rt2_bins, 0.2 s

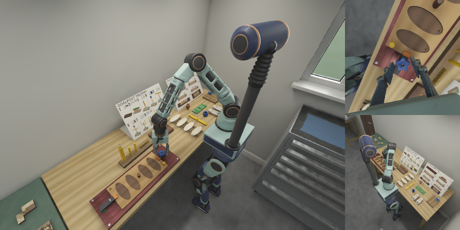R 256 387 80, 0 0 -100, 71 70 0, 55. Base. Camera -222 813 942, 51 -56 -65, -74 -67 0

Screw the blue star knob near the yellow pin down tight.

0 129 128 128 128 128 211 153 128 128 128
